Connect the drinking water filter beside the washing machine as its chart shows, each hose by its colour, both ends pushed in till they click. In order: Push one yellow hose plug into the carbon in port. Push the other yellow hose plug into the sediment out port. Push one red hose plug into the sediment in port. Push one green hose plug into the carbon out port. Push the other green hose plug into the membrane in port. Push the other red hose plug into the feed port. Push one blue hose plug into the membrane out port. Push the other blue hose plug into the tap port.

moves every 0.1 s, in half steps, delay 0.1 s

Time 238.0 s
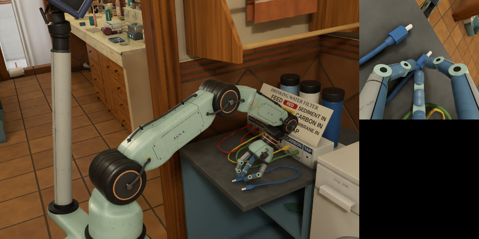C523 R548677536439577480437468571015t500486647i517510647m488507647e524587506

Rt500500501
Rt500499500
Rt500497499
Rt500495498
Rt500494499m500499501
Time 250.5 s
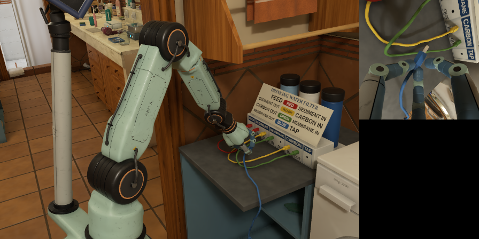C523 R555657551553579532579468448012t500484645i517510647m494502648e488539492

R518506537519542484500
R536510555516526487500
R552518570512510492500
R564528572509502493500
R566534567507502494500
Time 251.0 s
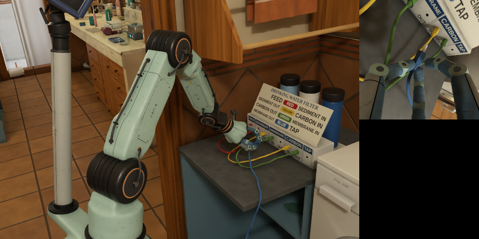C523 R564659564570567525555471422012t500484645i517510647m494503648e492548504

R562534555507502494500
R556532543507502494500
R544526530
R531518519503500497500
R516508508
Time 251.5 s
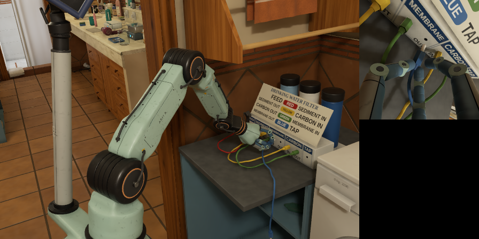C523 R580668577574563526552473419012t500484645i517510647m494503647e501564514

hold
hold
hold
hold
hold
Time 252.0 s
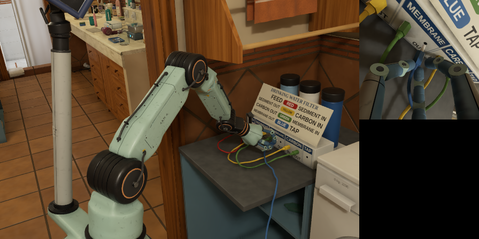C523 R582669578574562527552473419012t500484645i517510647m494503647e502565515

hold
hold
hold
hold
hold
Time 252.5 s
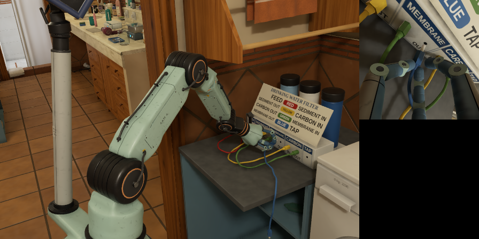C523 R582669578574562527552473419012t500484645i517510647m495503647e502565515

hold
hold
hold
hold
hold
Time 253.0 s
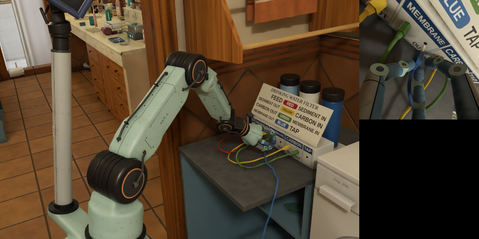C523 R582669578574562527552473419012t500484645i517510647m495503647e502565515

hold
R504502501
R508506501
R511508500
R509508499
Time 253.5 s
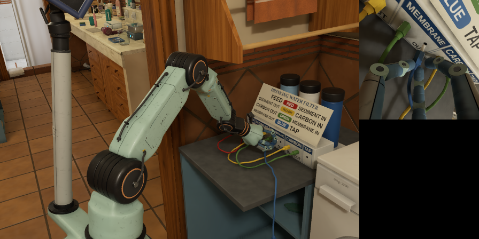C523 R582669578574562527552473419012t500484645i517510647m495503647e502566515

R508506501
R508506501
R509502504500502500500
R508498507499504502500
R505494509497506507500
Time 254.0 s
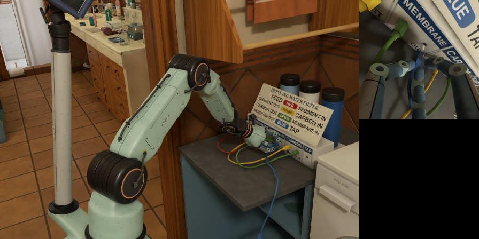C523 R585671579574562526551473418012t500484645i517510647m495503647e503568516

R503492510494508509500
R503490510494508509500
R505492510496506509500
R506496511498504506500
R507498509
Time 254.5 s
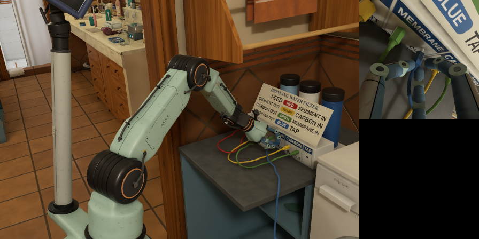C523 R586669580571568519548474416012t500484645i517510647m495502647e503569516

R510500506
R511500504
R509500506
R509500506
R510500506
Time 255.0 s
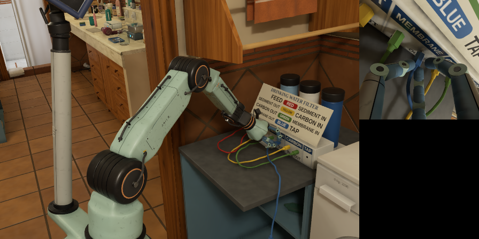C523 R587669581570569518548473416012t500484645i517510647m494502647e504570517

hold
R500502500500500500500
R500502500
hold
hold
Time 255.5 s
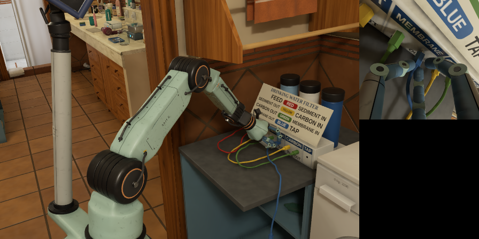C523 R587669581570569518548473416012t500484645i517510647m494502648e504570517

hold
hold
hold
R502498501t500495503m492505500
Rt500492504
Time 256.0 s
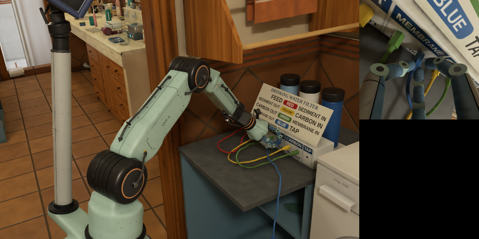C523 R587669581570569518548473416012t500484645i517510647m494502648e504570517

Rt500490504m492505500
Rt500495502m491504499
Rt500502499m495503500
Rt500505498m498502500
Rt500505498
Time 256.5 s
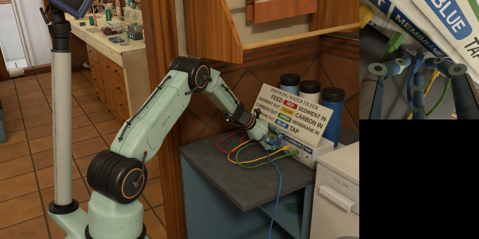C523 R587669582570569518548473416026t500476649i517510647m483509647e504570517

Rm501500500
hold
hold
hold
hold
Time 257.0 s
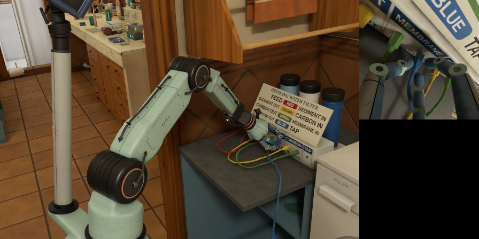C523 R587669582570569518548473416023t500480647i517510647m483509647e504570517

hold
hold
hold
hold
hold
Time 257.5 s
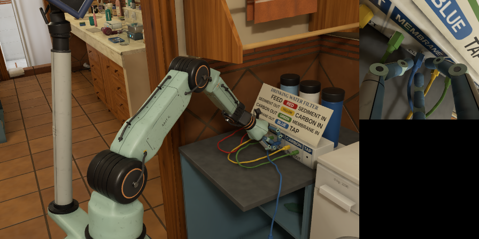C523 R587669582570569518548473416023t500480647i517510647m483509647e504570517

hold
hold
R498502499498494493500
R496504500498488484500
R496504500497484481500
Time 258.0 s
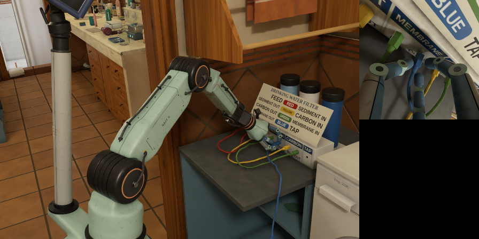C523 R587669582571568519548472417023t500480647i517510647m483509647e504570517

R496504499497484481500
R496504499497484481500
R496504500497482481500
R496504499495482481500
R499504497495484481500
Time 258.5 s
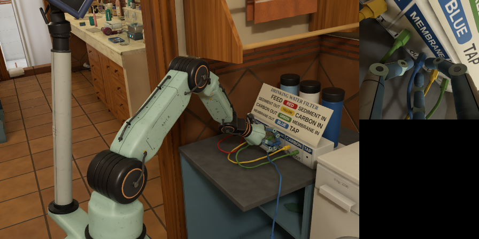C523 R586669582578555529555460426023t500481647i517510647m483509647e503570517

R498502499497484481500
R498502499498484482500
R498502499498490488500
hold
hold
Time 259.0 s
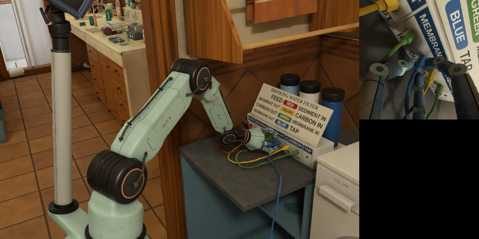C523 R586669582581544538557450435022t500481647i517510647m483509647e505572517

hold
Rt500511500m509495500
hold
Rm508496499
Rt500505499m506497499
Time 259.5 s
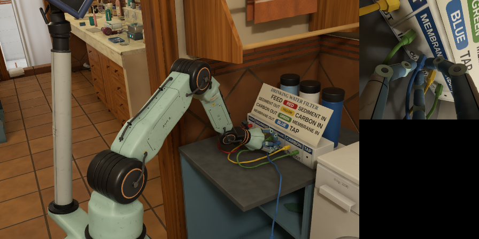C523 R585670582581544538557449436014t500488648i517510647m488506648e505572517

Rt500508497m509495497
Rt500510495m512492495
Rt500512494m514490493
Rt500513492m516488490
Rt500515491m516487489
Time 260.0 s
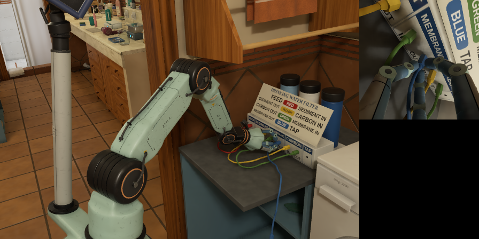C523 R585670582581544538557449436011t500490648i517510647m490507649e504572517

Rt500516490
hold
hold
R506498500
R507498503
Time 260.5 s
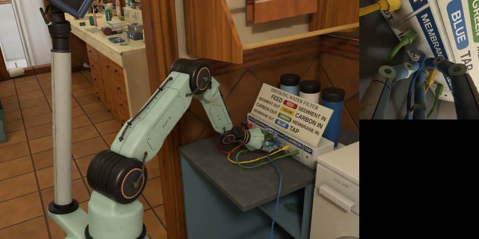C523 R585670582581544538557449436011t500491647i517510647m491507648e505572517

R509498504
R513498505
R515498506
R517496507t500501501m504494497
R519496507m505491496
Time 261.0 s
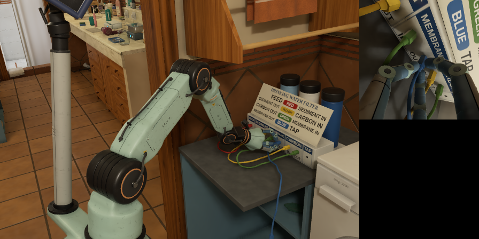C523 R586670582581545538558449436010t500492646i517510647m491508648e505572518

R520496510t500502502m508488494
R522498511t500506499m512488492
R522498509t500510497m515488491
R519500507t500513494m516489491
R519498507
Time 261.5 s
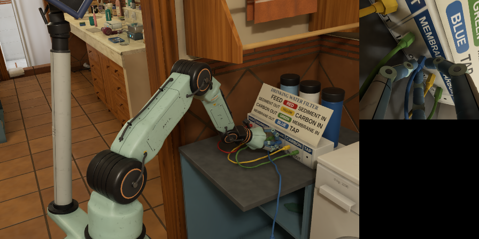C523 R587670583581545538558449436012t500488649i517510647m489505648e505573518

hold
Rt500503497m505498498
R519496505t500505496m508497497
Rt500508494m511496495
Rt500512493m514495493
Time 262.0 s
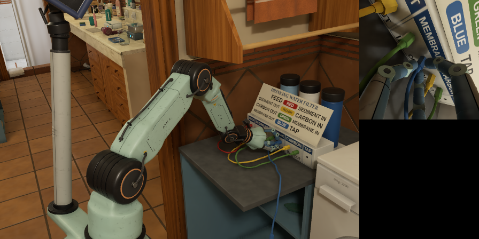C523 R587670583581545538558449436013t500488647i517510647m489505648e505573518

R513498505t500515493m517494492
R508496501t500518493m517495492
R504496500
R503498499
R503496497
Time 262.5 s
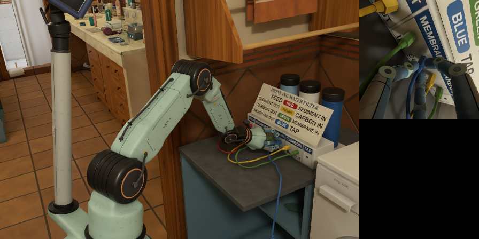C523 R587670583581545538558449436011t500491647i517510647m491508648e505573518

hold
hold
Rt500495500m498501500
R504496500t500488499m497502500
Rt500490498m496503500
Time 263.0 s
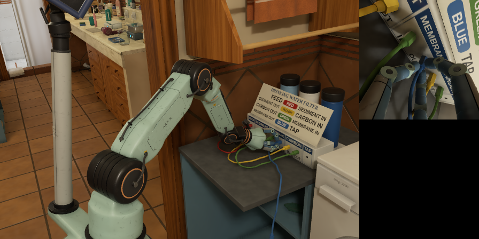C523 R587670583581544538558449436011t500491647i517510647m491509648e505573518

Rt500490497
R500500500t500498500m499501500
Rt500502502m500498500
Rt500504502m500497499
Rm500497499
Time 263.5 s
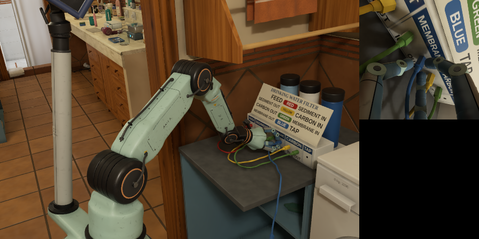C523 R587670583581544538557449436021t500481646i517510647m487511648e505573518

Rt500502500m499498499
hold
hold
hold
hold
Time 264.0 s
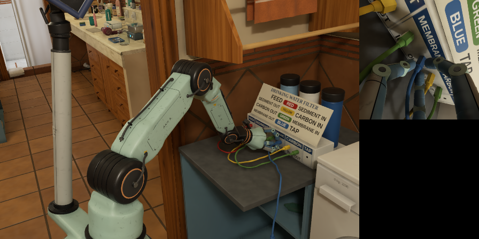C523 R587670583581544538557449436018t500485647i517510647m487508647e505573518

hold
hold
hold
hold
hold
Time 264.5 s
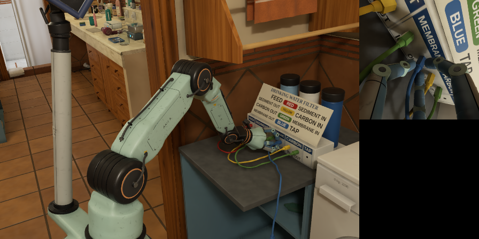C523 R587670583581544538557449436018t500485647i517510647m487508647e505573518

R489484485499500502500
R475468466497500503500
R460458443493502508500
R449454426488506515500
R443452411486508518500
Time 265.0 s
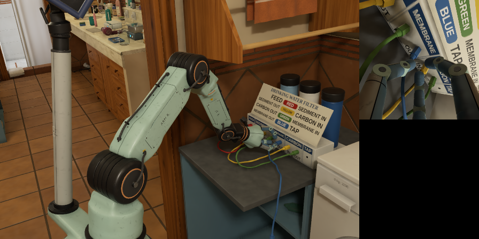C523 R582664576580547537559449437018t500485647i517510647m487508647e502564513

R437454402487510523500
R437458398488510525500
R436462395490510526500
R437466393493512528500
R437468392495514528500
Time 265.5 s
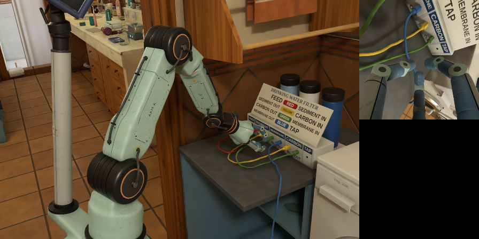C523 R565652549571566525563455437018t500485647i517510647m487508647e489541494

R444478401499512525500
R452488415502512522500
R468502438503510520500
R482512459502508516500
R494512478501506509500
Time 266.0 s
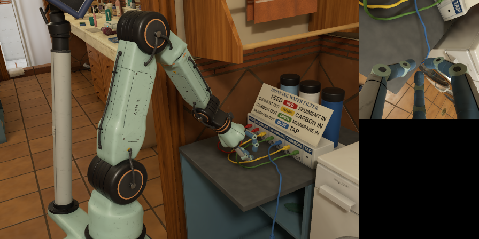C523 R551647525558580519565469431018t500485647i517510647m487508647e477529477

R498504493499502504500
hold
hold
R515506500499494502500
R532510502499486504500
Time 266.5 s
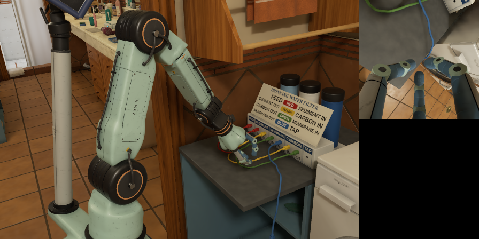C523 R550649522555582517565472429018t500485647i517510647m487508647e477529476

R544514502498474506500
R549516502498466506500
R543512500500464504500
R534508501504468501500
R532508502505470498500
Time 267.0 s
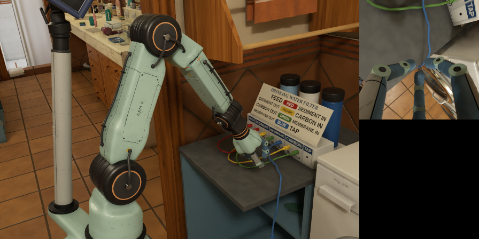C523 R561653522545585528581474448018t500485647i517510647m487508647e485532478

R532508502505470498500
R532510500504468500500
R541518499509452495500
R554526500515438489500
R551530501518440486500
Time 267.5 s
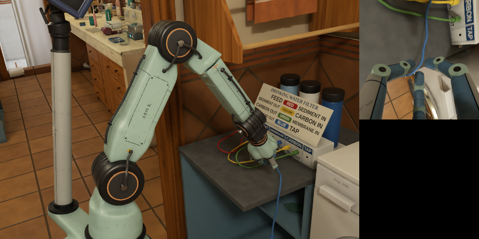C523 R569656523533582546594475477018t500485647i517510647m486508647e496537478

R538532502518448486500
R525532503516462487500
R516528502512476492500
R507516503506488496500
R502506501503496499500
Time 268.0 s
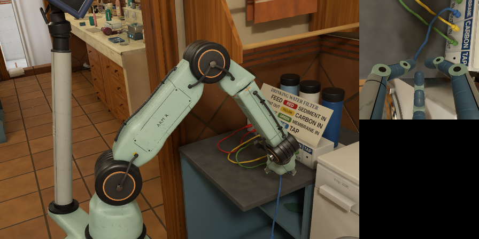C523 R578664524517571568593465514018t500485647i517510647m486508647e515551476

hold
hold
Rt500496500m497501500
hold
hold
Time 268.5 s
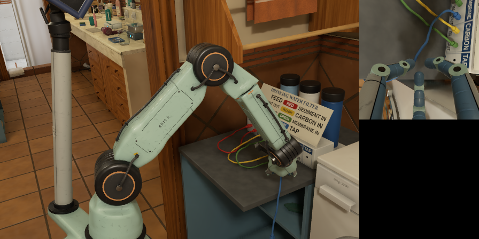C523 R578665525516570569592464515020t500483647i517510647m485509647e517552476

hold
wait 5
R494498510500496500500
R488496521500492500500
R490504524500492500500
R496514522500492500500
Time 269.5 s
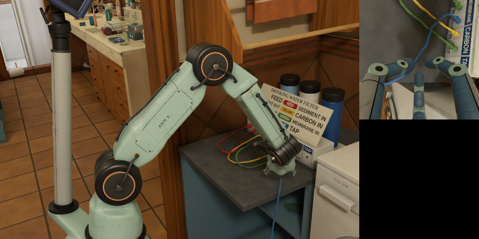C523 R577664527514570570592464518022t500481647i517510647m484509647e516552477

R498522516500494500500
R499524508
R499522502
R500514500
R500508500
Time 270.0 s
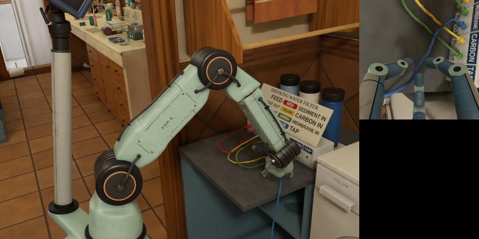C523 R576670530511570570591464521022t500481647i517510647m484509647e519556479

hold
hold
hold
hold
hold
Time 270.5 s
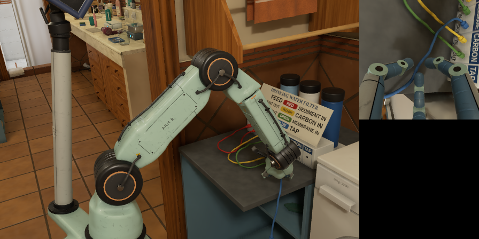C523 R576671530511570570591464521022t500481647i517510647m484510647e520556479

hold
hold
hold
R504492501500498500500
R507486505500496500500
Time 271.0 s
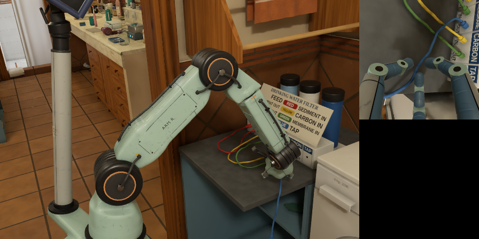C523 R576671530511570570591464521022t500481647i517510647m484510647e520556479

R510490506500492500500
R512500507500488500500
R511512504500488500500
R506520502500490500500
R500524500
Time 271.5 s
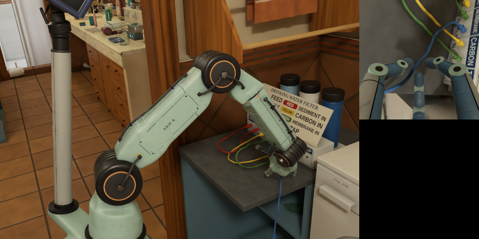C523 R579670532505571571589464529022t500481647i517510647m484509647e522558479

R500522500
R500514500
hold
hold
hold
